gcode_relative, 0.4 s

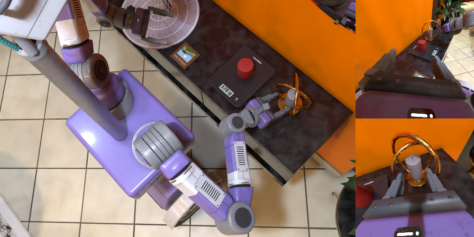R 455 -296 96, 88 -19 -43, -21 -98 0, 58. L 355 168 210, 56 -80 -23, -82 -50 -29, 94. Camera -14 -510 1395, 13 32 -94, 72 -68 -13

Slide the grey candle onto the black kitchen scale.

T1 G91 G1 X39.2 Y-7.6 Z-18.4 A0.0 B0.0 C-0.3 S58.0
